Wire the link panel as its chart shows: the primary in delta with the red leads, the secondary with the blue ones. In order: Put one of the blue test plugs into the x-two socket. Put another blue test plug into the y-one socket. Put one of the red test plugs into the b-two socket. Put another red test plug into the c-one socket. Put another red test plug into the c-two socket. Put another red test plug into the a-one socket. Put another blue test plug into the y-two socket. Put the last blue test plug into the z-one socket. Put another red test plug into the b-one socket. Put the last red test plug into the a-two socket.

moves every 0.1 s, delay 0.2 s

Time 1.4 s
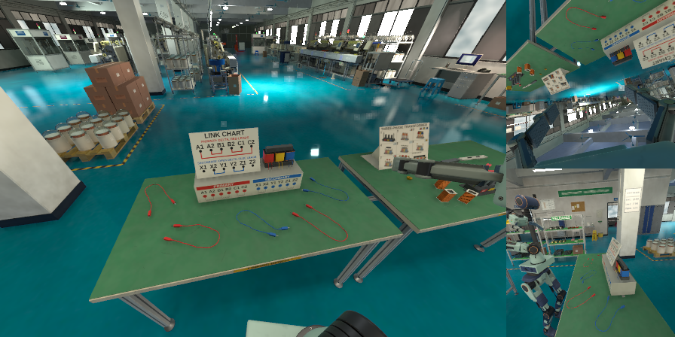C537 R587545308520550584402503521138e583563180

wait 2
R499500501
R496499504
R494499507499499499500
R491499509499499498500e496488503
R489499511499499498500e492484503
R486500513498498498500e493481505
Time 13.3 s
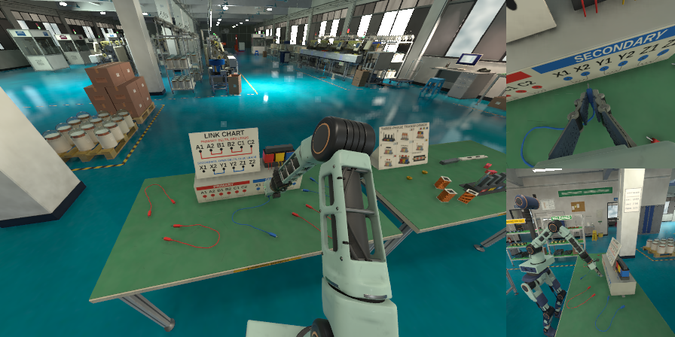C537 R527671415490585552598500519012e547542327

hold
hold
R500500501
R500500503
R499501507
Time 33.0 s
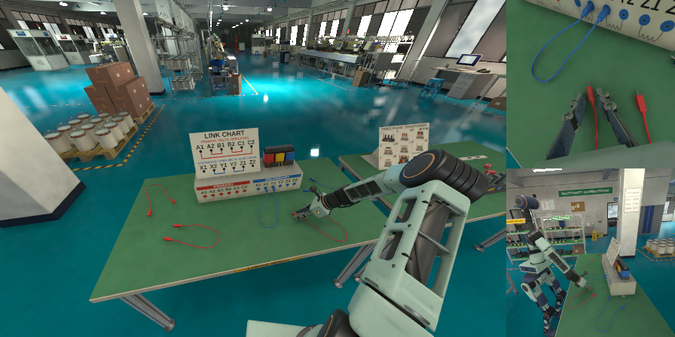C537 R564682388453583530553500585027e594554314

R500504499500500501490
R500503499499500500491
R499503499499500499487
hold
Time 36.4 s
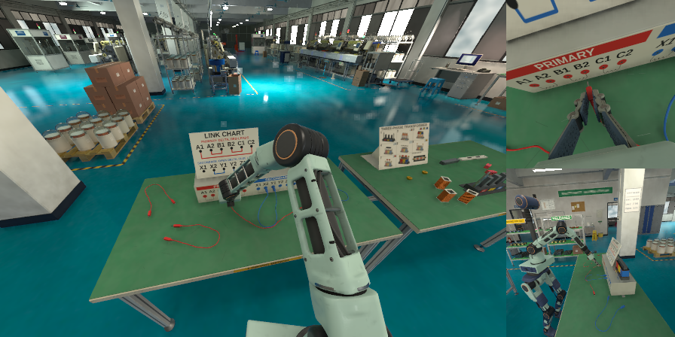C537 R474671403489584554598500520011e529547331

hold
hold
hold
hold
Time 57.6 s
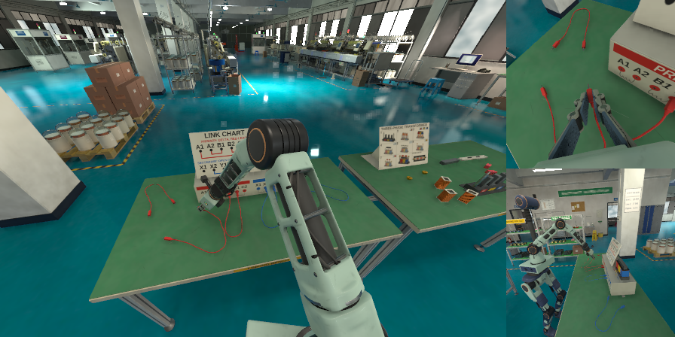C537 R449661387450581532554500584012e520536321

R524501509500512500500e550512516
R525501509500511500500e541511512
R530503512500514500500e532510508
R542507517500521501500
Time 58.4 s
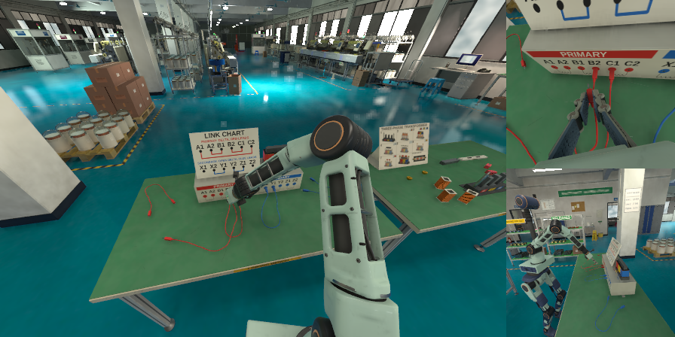C537 R482664399475581552590501543012e551545329

R522511517500512500500
R510508514501507500500
R502506509
R500503505
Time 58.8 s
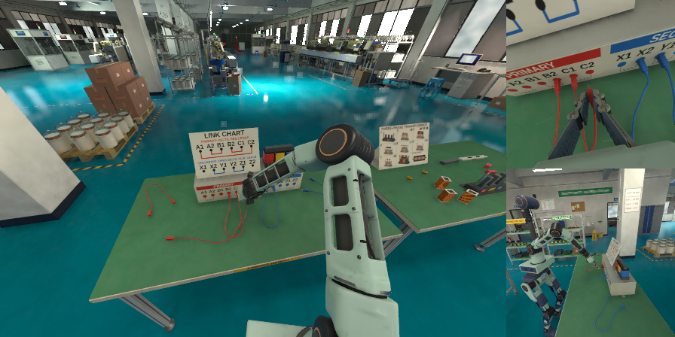C537 R496669407488581557598501520012e553550332

R500501503
hold
R500500500
hold
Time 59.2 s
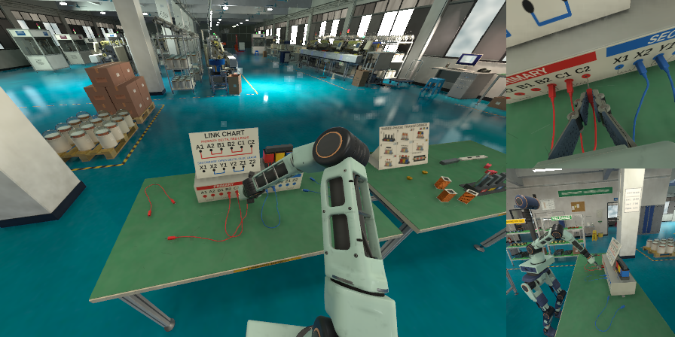C537 R496670410489581557598500519012e552551332

hold
hold
R500500502
R499500504
R498501507
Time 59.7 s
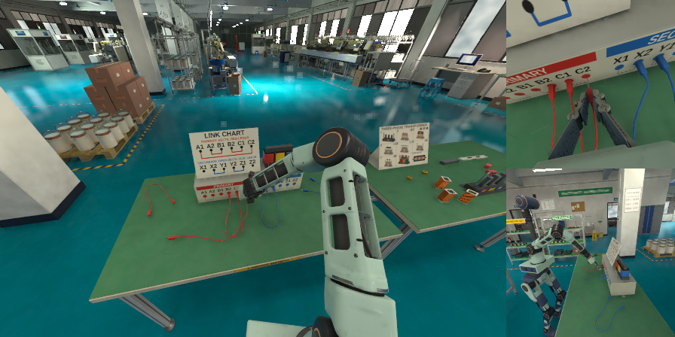C537 R496670410489581558598500520012e552551332

R497501509
R497500509
R498500507
R499499508
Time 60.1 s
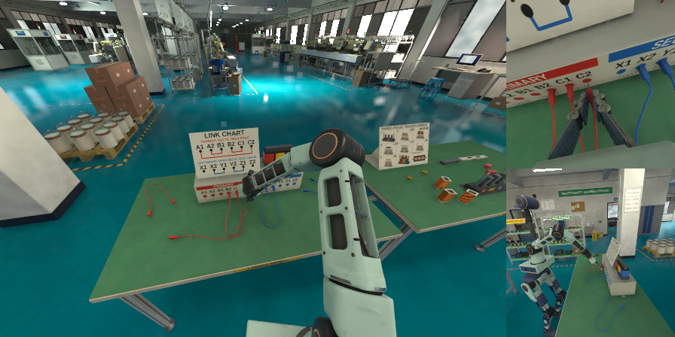C537 R495671413488581557598500520012e550552333

R499500508
R498500509
R497500511e498506503
R497500511e498506503
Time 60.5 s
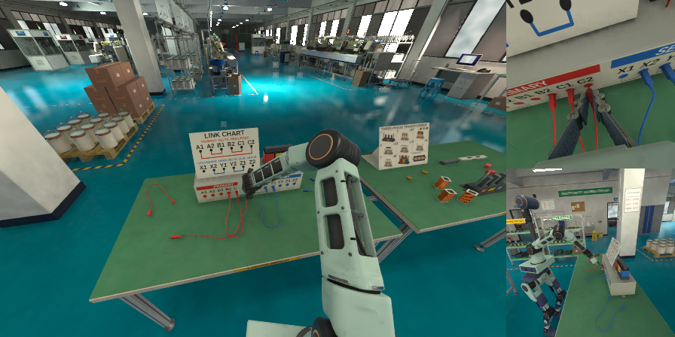C537 R494670417489581557598500520012e549553334

R497500512e497506503
R498501511
R497501512501500500500
hold
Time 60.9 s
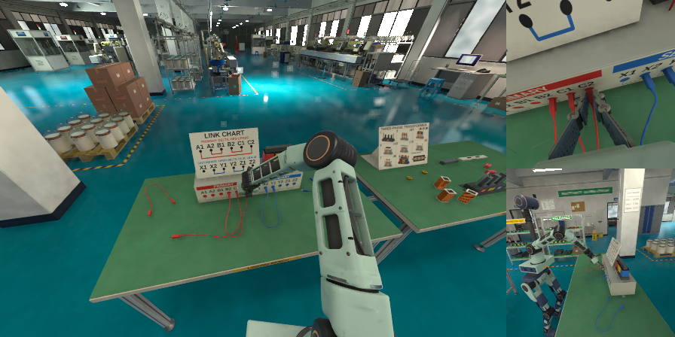C537 R494670419489582557598500519012e548554335

hold
R498501510
R498501509
R499501505
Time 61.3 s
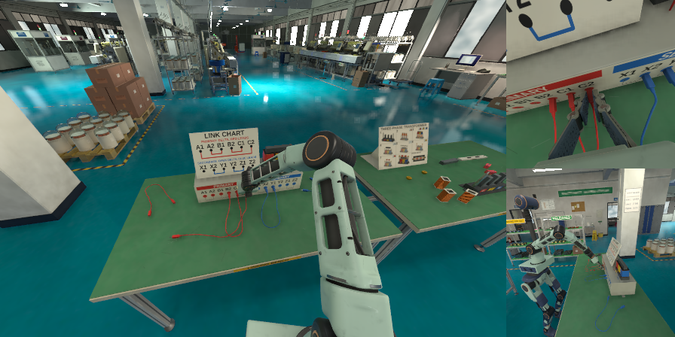C537 R494670419489582556598500519011e547554335

R499501502
R500500500
R500500499
hold
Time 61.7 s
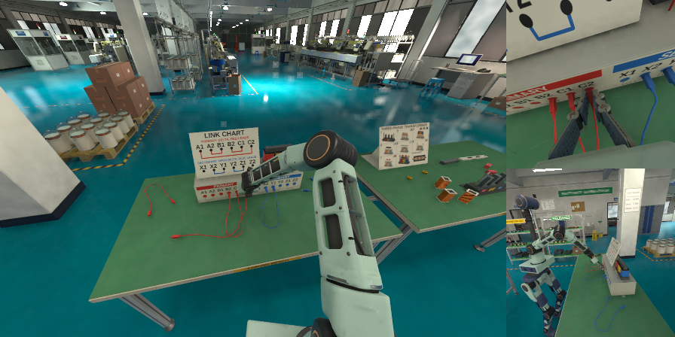C537 R494670418489581557598500519012e548554334

hold
R500500499500500500516
hold
hold
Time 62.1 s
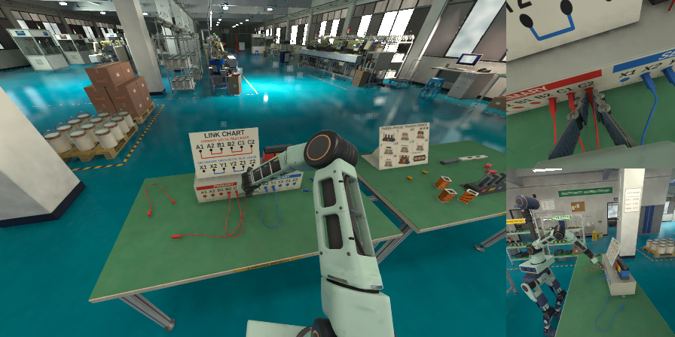C537 R494670418489581557598500519012e548554334

hold
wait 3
R500499499
R500496496
R501491492500499500500
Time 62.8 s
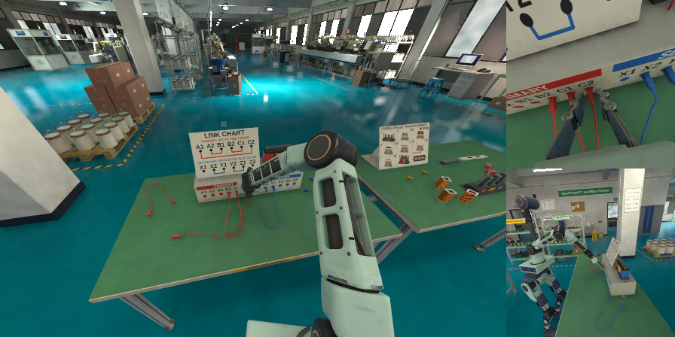C537 R494670418489581557598500519028e548553334

R497487486500496500500
R489486480500492500500
R478486474500487500500e504484491
R468487469500481500500e501485491
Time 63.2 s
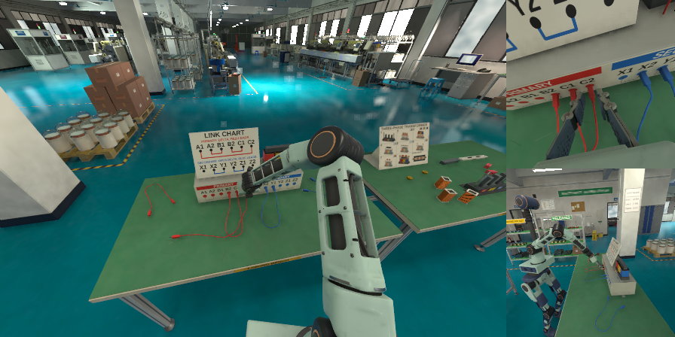C537 R493666413486581557597500523028e549548331

R458488466499475500500e494485491
R451489464499472500500
R457492469500475500500
R473497480500484500500
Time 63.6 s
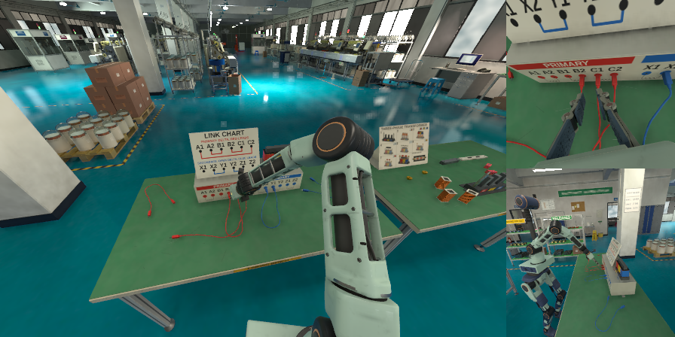C537 R477660399470581550585500553028e547541327

R484500488499490500500
R486500490499491500500
R486500490500492500500e478492493
R487502490500492500500e459487486
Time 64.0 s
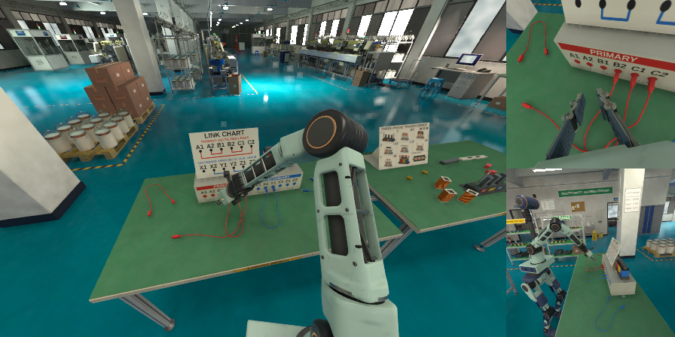C537 R465659391459582541570500571028e539537324

R487499491500492500500e451485481
R482496490500491500500
R471502479500483500500
R456507470500475500500
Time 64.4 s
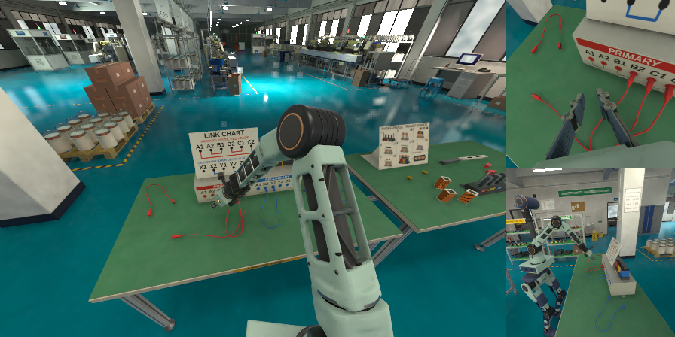C537 R459658387454581535560500580028e523532318

R448512465500472499500
R447513465500471499500
R451514467500472500500
R455513470500474500500e469522502
